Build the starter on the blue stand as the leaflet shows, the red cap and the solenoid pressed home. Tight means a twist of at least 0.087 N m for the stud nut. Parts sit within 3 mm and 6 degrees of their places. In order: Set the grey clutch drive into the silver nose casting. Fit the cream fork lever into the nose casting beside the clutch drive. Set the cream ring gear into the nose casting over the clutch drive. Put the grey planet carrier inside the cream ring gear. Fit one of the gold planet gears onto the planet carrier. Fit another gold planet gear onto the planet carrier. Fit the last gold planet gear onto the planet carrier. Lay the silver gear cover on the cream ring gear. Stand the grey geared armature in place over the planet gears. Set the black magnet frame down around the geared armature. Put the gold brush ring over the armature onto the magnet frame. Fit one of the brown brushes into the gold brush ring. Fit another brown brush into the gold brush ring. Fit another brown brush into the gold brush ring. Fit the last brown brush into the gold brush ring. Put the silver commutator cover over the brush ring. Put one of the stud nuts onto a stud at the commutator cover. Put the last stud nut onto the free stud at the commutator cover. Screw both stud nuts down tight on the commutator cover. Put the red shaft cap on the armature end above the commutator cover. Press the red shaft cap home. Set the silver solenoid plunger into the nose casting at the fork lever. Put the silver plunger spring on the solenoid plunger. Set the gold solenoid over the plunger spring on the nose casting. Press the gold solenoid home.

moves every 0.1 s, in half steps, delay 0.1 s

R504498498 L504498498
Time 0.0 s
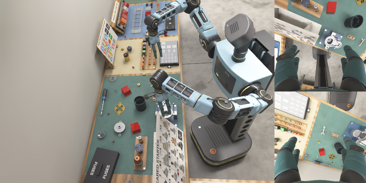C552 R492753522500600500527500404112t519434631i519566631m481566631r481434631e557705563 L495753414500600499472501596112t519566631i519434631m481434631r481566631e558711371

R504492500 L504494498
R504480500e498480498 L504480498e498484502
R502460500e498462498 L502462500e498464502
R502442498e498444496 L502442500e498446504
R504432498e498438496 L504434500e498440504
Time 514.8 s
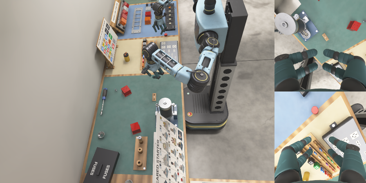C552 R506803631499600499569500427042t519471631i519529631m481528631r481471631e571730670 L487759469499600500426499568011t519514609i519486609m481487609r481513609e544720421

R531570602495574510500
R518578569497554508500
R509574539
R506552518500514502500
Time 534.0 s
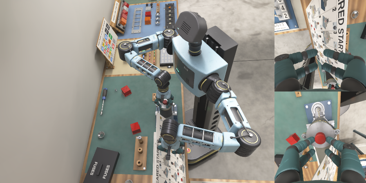C552 R498779430498600492597500478025t518480631i519521631m481520631r481479631e450721493 L501759351500600500403500524011t519514609i519486609m481487609r481513609e575720339

Rt500502499i500499499m500501500r500500501
Rt500508498i500489497m500493498r500507498
Rt500513496i500481494m500485494r500515494
Rt500516494i500476491m500479491r500521491
Rm500484493r500516493
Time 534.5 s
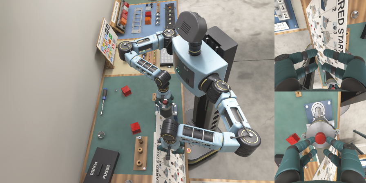C552 R498779430498600492597500478023t518481631i519520631m481513629r481486629e450721493 L501759351500600500403500524011t519514609i519486609m481487609r481513609e575720339

Rt500516494i500476491
hold
Ri500476490
R501496503
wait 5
Rt500508497i500487496m500496498r500504498
Rt500499500i500499500m500500499r500500499
Rt500498500i500502500m500502500r500498500
Rt500496500i500504500m500504500r500496500
Rt500494500i500506499m500511502r500490502
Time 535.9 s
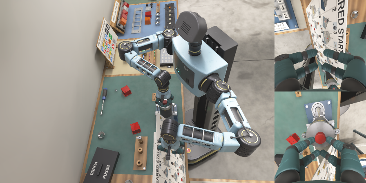C552 R498779430498600492597500478026t518479631i519522632m481507626r481492626e450721493 L501759351500600500403500524011t519514609i519486609m481487609r481513609e575720339

Rt500494500i500506499m500514503r500487503
Rt500497500i500502500m500514504r500487504
Rm500510503r500491503
R503494503m500506502r500494502
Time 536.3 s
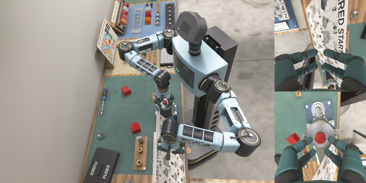C552 R498779430498600492597500478036t518474631i519527631m481520629r481479630e450721493 L501759351500600500403500524011t519514609i519486609m481487609r481513609e575720339

R503484503m500504501
R503470503
R501458503
R501452503r500499500
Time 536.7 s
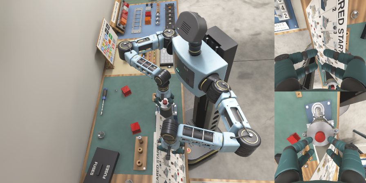C552 R498776430498600492597500478036t518474631i519526631m481525631r481475631e450720493 L501759351500600500403500524011t519514609i519486609m481487609r481513609e575720339

R500456504
R501464503
hold
R501490503
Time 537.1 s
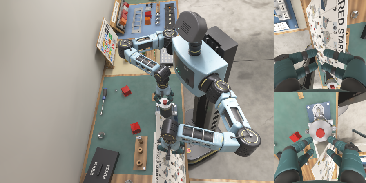C552 R498769430498600492597500478036t518474631i519526631m481525631r481475631e451717494 L501759351500600500403500524011t519514609i519486609m481487609r481513609e575720339

hold
hold
R489478495 L506498487500498500500
R476456485500502500500 L511500472500496500500
R450438466503502499500 L516500455500492500500
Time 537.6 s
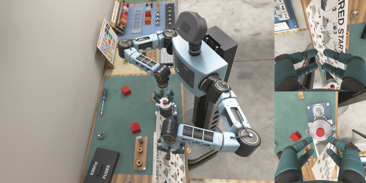C552 R498768430498600492597500478035t518474631i519526631m481525631r481475631e451716494 L501759350500600500403500524011t519514609i519486609m481487609r481513609e575720339

R429434449 L520500447499492502500
R405450434504500500500 L519500449
R391470426504500500500 L515498458
R383494420 L509498476498498499500
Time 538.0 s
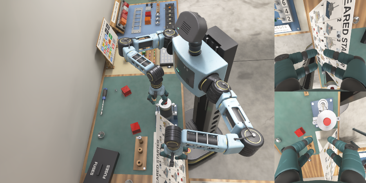C552 R488759423499600493597500477035t518474631i519526631m481525631r481475631e452713493 L504759343500600500402500520011t519514609i519486609m481487609r481513609e578721339

R383516420504502500500 L505498489
R393550426
R408582438504502502500
R424610450
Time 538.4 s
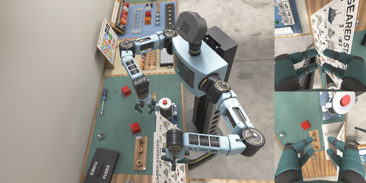C552 R470760410500600497597499476035t518474631i519526631m481525631r481475631e454715486 L504759339500600500402500519011t519514609i519486609m481487609r481513609e579722339

R436626457502500501500
R449638468502500501500
R461642475504500502500
R476640485
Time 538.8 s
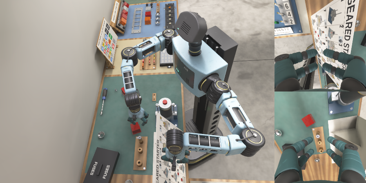C552 R459778402501600499597499476035t518474631i519526631m481525631r481475631e456723480 L505759339500600500402500519011t519514609i519486609m481487609r481513609e579722339

R488630492
R496608498
R502584501
R503552503
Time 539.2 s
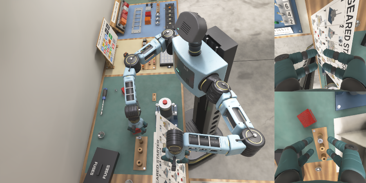C552 R455799400501600501597500476035t518474631i519526631m481525631r481475631e459733476 L505759339500600500402500519011t519514609i519486609m481487609r481513609e579722339

hold
hold
hold
hold
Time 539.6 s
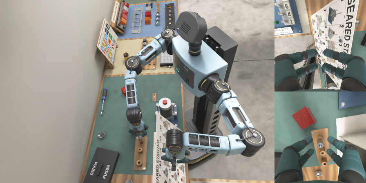C552 R455805400500600500597500476035t518474631i519526631m481525631r481475631e460736475 L505759339500600500402500519011t519514609i519486609m481487609r481513609e579722339

hold
hold
hold
L500498504
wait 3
R501514503
R502528501
R502544501
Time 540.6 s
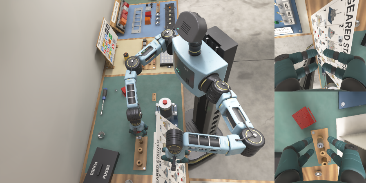C552 R455806400500600500597500476035t518474631i519526631m481525631r481475631e460736475 L504759339500600500402500519011t519514609i519486609m481487609r481513609e579722339

R502550501
R501546503
R500536504
R500520504
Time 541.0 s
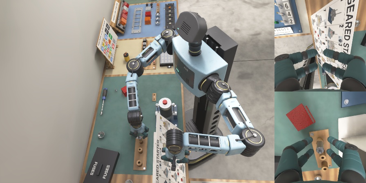C552 R456813399500600500597500476035t518474631i519526631m481525631r481475631e461740474 L504759339500600500402500519011t519514609i519486609m481487609r481513609e579722339

R501510503
hold
hold
hold
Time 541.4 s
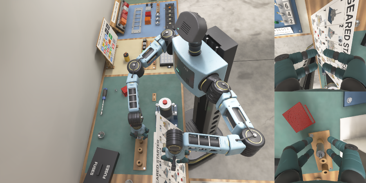C552 R455816400500600500597500476035t518474631i519526631m481525631r481475631e462741474 L504759339500600500402500519011t519514609i519486609m481487609r481513609e579722339

Rm500492500r500509500
Rm500480496r500521496
Rm500476491r500524491
Rm500476490r500524490
Rm500477489r500523489
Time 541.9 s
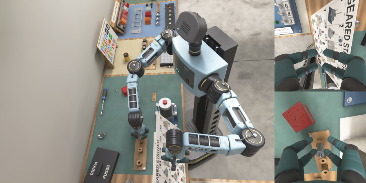C552 R455816400500600500597500476035t518474631i519526631m481517630r481483631e462741474 L504759339500600500402500519011t519514609i519486609m481487609r481513609e579722339

Rm500477489r500523489
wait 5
R503496503
hold
hold
hold
R501494503
R499490502
R499478502
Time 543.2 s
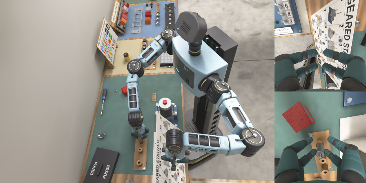C552 R456816400500600500597500476035t518474631i519526631m481517630r481484630e462741474 L504759339500600500402500519011t519514609i519486609m481487609r481513609e579722339

R501462503
R501436503
R500410504
R500384504
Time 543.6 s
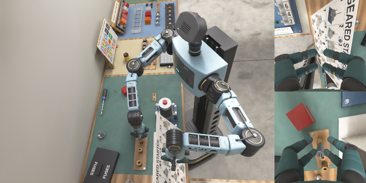C552 R455811399500600500597500476035t518474631i519526631m481517630r481484630e461739474 L504759339500600500402500519011t519514609i519486609m481487609r481513609e579722339

R502366505
R506356507
R510352511
R524354520
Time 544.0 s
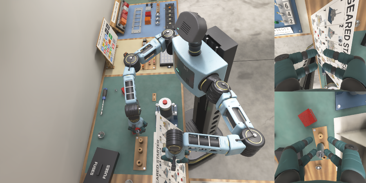C552 R455792400500600500597500476035t518474631i519526631m481517630r481484630e458730477 L504759339500600500402500519011t519514609i519486609m481487609r481513609e579722339

R535358529
R547362537
R555368543
R569382552
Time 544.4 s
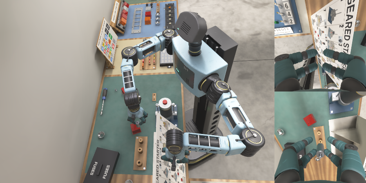C552 R460769403500600499597500476035t518474631i519526631m481517630r481484630e456719480 L504759339500600500402500519011t519514609i519486609m481487609r481513609e579722339

R582402562
R598434574
R610462582
R618488588501498498500
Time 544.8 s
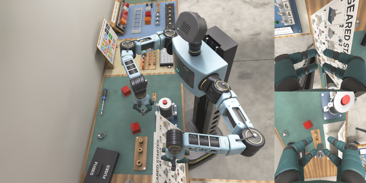C552 R471753411499600499597501476035t518474631i519526631m481517630r481484630e455711485 L504759339500600500402500519011t519514609i519486609m481487609r481513609e579722339

R618506588
R611526580
R595544570
R574550554
